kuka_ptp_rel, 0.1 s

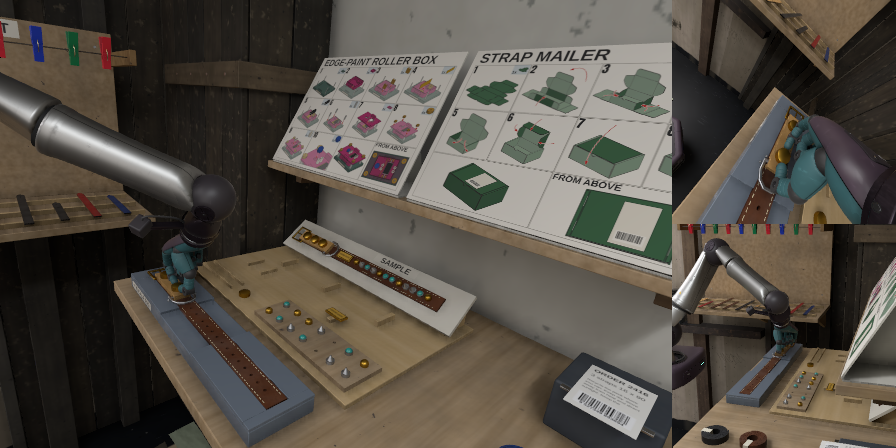R joints -38 36 -61 98 -115 -88 51, 483 66 35, 1 0 -100, 3 100 0, 12, tips 17 27 106, 18 65 108, 7 43 66, -10 41 58, -22 40 53. Torso joints 566. Base. Camera 207 -605 402, 69 66 -30, 71 -70 8

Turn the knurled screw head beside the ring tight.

PTP_REL {A1 1.25, A2 1.61, A3 2.50, A4 -3.97, A5 -4.56, A6 -4.15, A7 -7.74}
SET_middle({middle_x 0.0, middle_y 0.0, middle_z 3.0})
SET_ring({ring_x 0.0, ring_y 0.0, ring_z 1.0})
SET_little({little_x 0.0, little_y -1.0, little_z 1.0})
